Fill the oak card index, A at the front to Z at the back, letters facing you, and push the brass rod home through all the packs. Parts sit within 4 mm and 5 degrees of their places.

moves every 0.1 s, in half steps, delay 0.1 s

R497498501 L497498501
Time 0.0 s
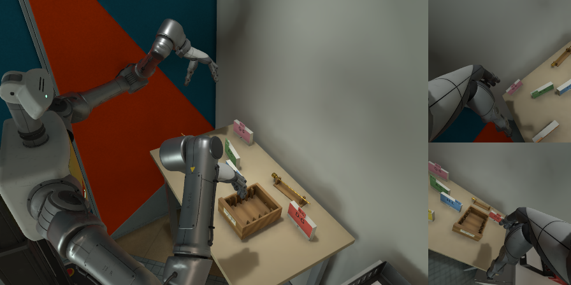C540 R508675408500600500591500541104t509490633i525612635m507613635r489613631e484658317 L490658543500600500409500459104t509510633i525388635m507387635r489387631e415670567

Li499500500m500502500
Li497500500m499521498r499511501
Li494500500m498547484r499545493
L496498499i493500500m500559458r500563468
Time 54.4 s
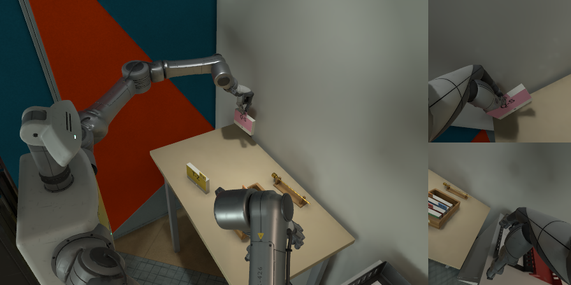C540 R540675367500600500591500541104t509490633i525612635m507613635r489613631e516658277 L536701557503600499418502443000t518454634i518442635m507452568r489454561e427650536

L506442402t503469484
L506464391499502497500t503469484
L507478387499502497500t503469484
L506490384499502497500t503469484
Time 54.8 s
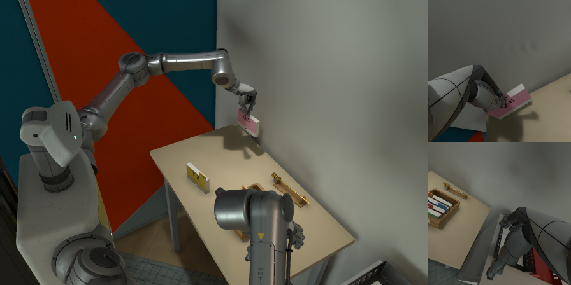C540 R540675367500600500591500541104t509490633i525612635m507613635r489613631e516658277 L538691536506600499417504444000t518454634i518442635m507451568r489453560e426642534

L506496384499500497500t503469484
L506500384499500497500t503469484
L506498384499502497500t503469484
L506498384t503469484
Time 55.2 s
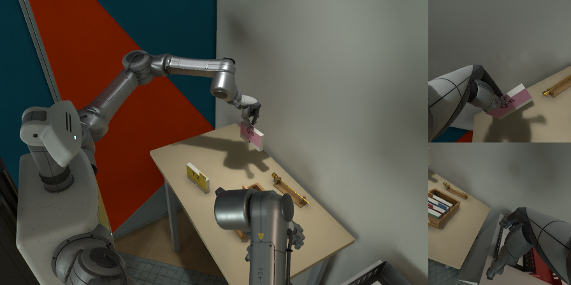C540 R540675367500600500591500541104t509490633i525612635m507613635r489613631e516658277 L540690512509600498417506444000t518454634i518442635m507451568r489453560e431639532

L506498384499500497500t503469484
L504500384497500497500t503469484
L504498384t503469484i507532482
L506500384498502499500t503469484
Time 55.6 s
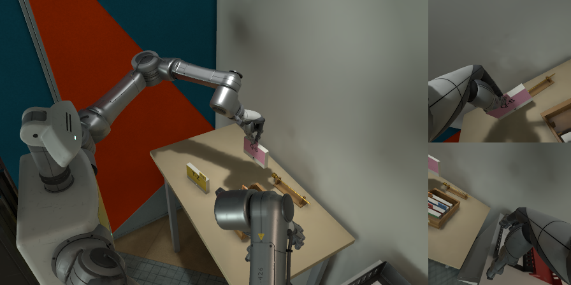C540 R540675367500600500591500541104t509490633i525612635m507613635r489613631e516658277 L541691487511599497417507445000t518454634i518442635m507451568r489453560e441637526

L506500384499502497500t503469484e564488452
L505500386499502497500t503469484
L504498390499502497500t503469484
L504498412t503469484
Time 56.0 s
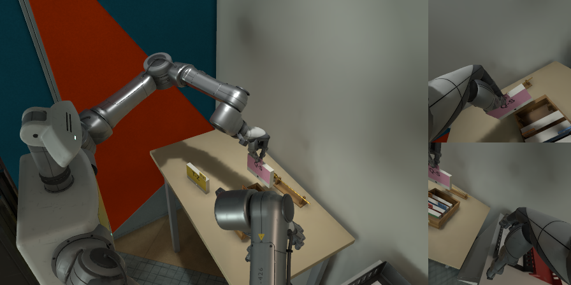C540 R540675367500600500591500541104t509490633i525612635m507613635r489613631e516658277 L543691463512599497416508446000t518454634i518442635m507451568r489453560e454634516

L501498436t503469484
L499498470t503469484
L497498490499500497500t503469484
Lt503469484
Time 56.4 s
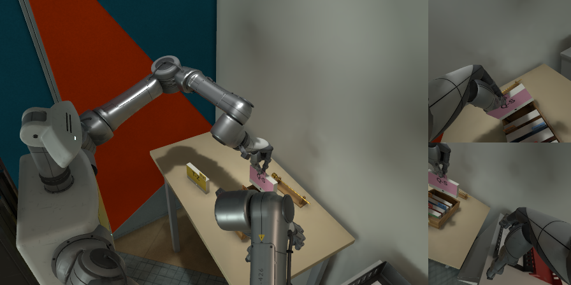C540 R540675367500600500591500541104t509490633i525612635m507613635r489613631e516658277 L544691451512599496416509446000t518454634i518442635m507451568r489453560e463633508

Lt503469484
Lt503469484
L497496501t503469484
L497496503t503469484
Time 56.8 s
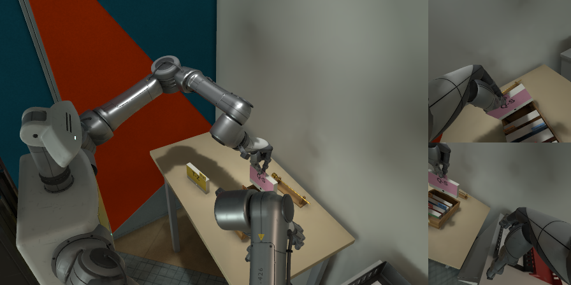C540 R540675367500600500591500541104t509490633i525612635m507613635r489613631e516658277 L544691451513599496417509446000t518454634i518442635m507451568r489453560e462633508

L496496505t503469484
Lt503469484
Lt503469484
Lt503469484
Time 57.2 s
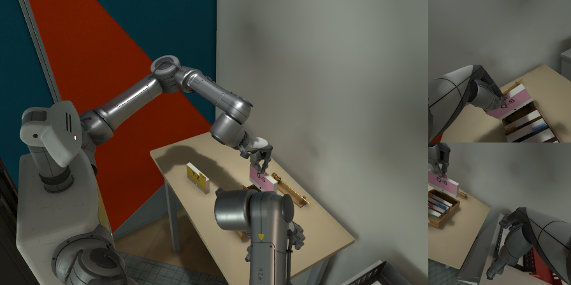C540 R540675367500600500591500541104t509490633i525612635m507613635r489613631e516658277 L544691452513599496417509446000t518454634i518442635m507451568r489453560e462633509

Lt503469484
L496502500t502469484
L496514500500502500500t502469484
L496526500t502469485
L496534500499502497500t502469485
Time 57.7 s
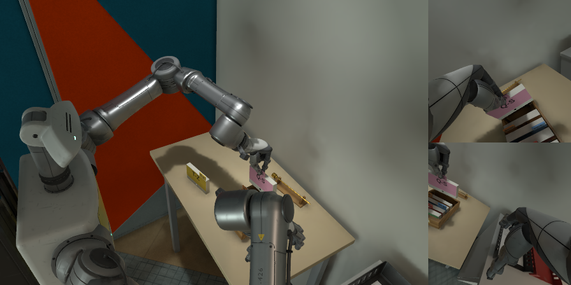C540 R540675367500600500591500541104t509490633i525612635m507613635r489613631e516658277 L544693452513599496416509446000t518454634i518442635m507451568r489453560e462634509

L493540502t502469484
L495544502t502469484
L494542504t502469484
L493536506t502469484
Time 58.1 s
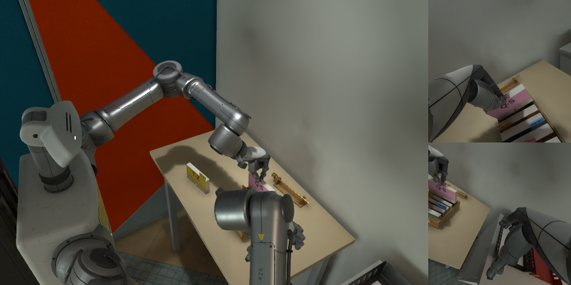C540 R540675367500600500591500541104t509490633i525612635m507613635r489613631e516658277 L543702452514599496416509447000t518455634i518442635m507451568r489453560e463638510

L492530510t502469485
L492526510t502469485
L497526503505500504500t502470485
L503528493510500506500t502469485
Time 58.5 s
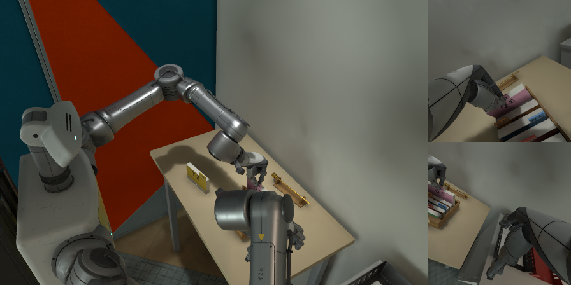C540 R540675367500600500591500541104t509490633i525612635m507613635r489613631e516658277 L542709453514599496416509447000t518455634i518442635m507451568r489453560e463642511

L505532487512500507500t502469484
L504532489510500506500t502469484
L502528494507500505500t502469485
L499522497t502469485
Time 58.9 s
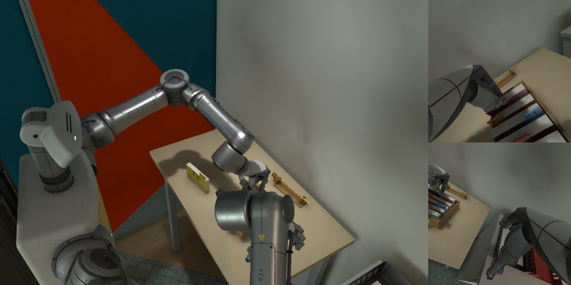C540 R540675367500600500591500541104t509490633i525612635m507613635r489613631e516658277 L544716451509600504415509448000t518455634i518442635m507451568r489453560e468645506

L497516501502500501500t500484494i503517493
L497508501t500500499i500501500
Lt500501500i500499500
hold
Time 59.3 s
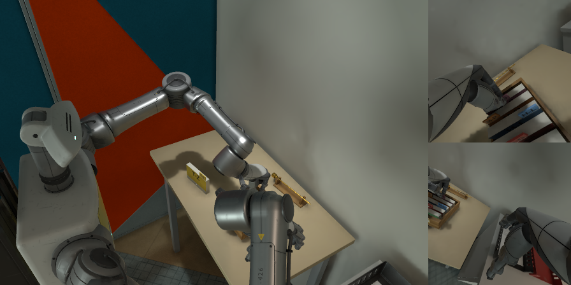C540 R540675367500600500591500541104t509490633i525612635m507613635r489613631e516658277 L544719451508600505415509448000t517456634i517441636m507451568r489453560e470646504

Li500499500
Lt500500499
Lt499504499i499495499m500500501
Lt499509499i499492499m500499504r500502505
Lt499508500m500502507r500503507
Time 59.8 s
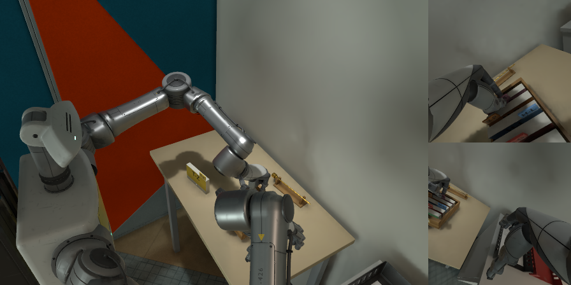C540 R540675367500600500591500541104t509490633i525612635m507613635r489613631e516658277 L544719451508600505415509448000t517458634i517439636m507451568r489453560e470646504

L498494499t499505501i499497501m500504506r500503507
L498476499i500501501m499501506r500501506
L492456503m499500505
L471444514499498502500r500500503
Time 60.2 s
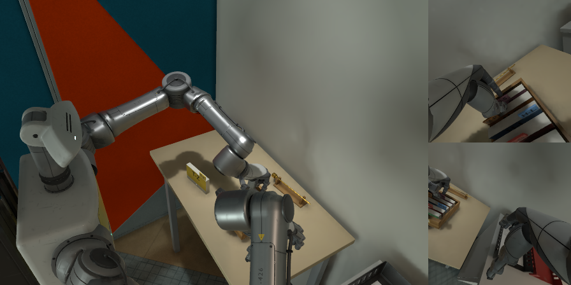C540 R540675367500600500591500541104t509490633i525612635m507613635r489613631e516658277 L544718451508600505415509448006t516466634i516432636m507454575r489457568e470646504

L446446528499496502500
L421470542499492504500m500500501
L407496552497492503500m500500501
L402512554496492505500
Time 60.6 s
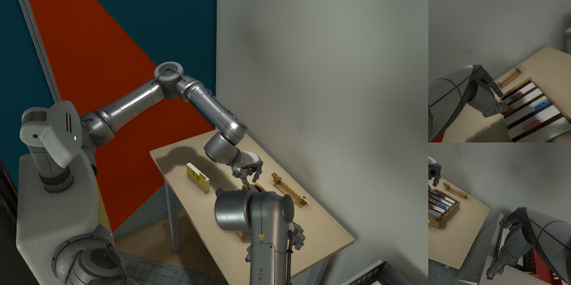C540 R540675367500600500591500541104t509490633i525612635m507613635r489613631e516658277 L534708456507600504417508445006t516466634i517434636m507453579r489457571e462639511

L400514553496490505500
L399514555498490506500
L399512555498490506500
L400512553497492507500
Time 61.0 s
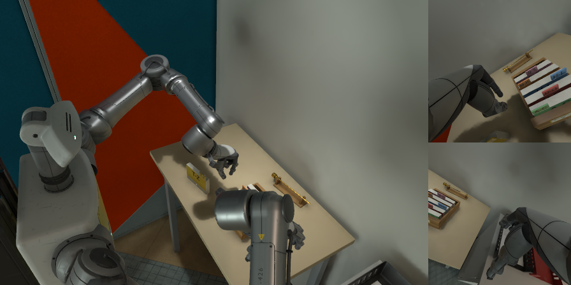C540 R540675367500600500591500541104t509490633i525612635m507613635r489613631e516658277 L514711467505600502420505440006t516466634i517434636m507453580r489457571e448638523

L403514552497492507500
L421512542498492506500
L443508530499494504500
L468504516
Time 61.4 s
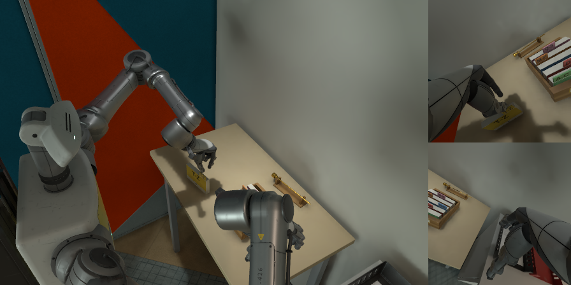C540 R540675367500600500591500541104t509490633i525612635m507613635r489613631e516658277 L495713478501600500424501435006t516466634i517434636m507453580r489457571e431638532

hold
hold
hold
hold
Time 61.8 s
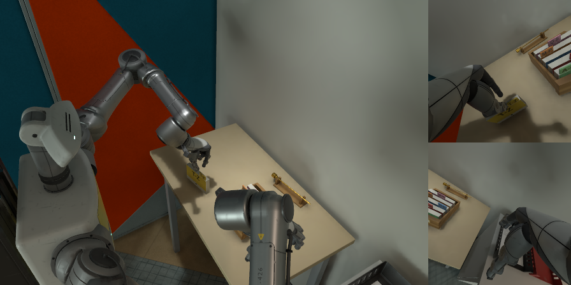C540 R540675367500600500591500541104t509490633i525612635m507613635r489613631e516658277 L491714480500600500424500434006t516466634i517434636m507453580r489457571e427638533

hold
hold
L498500499
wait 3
L496518499
L496536499
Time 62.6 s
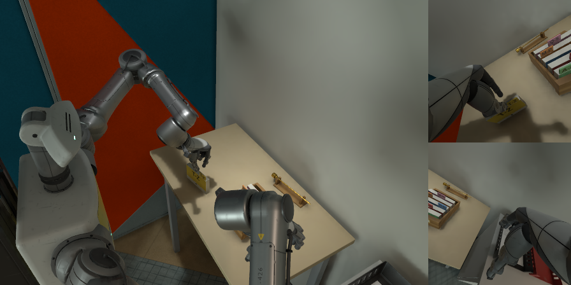C540 R540675367500600500591500541104t509490633i525612635m507613635r489613631e516658277 L491714480500600500425500434006t516466634i517434636m507453580r489457571e427638533

L497542501
L499534502
L498520499
hold
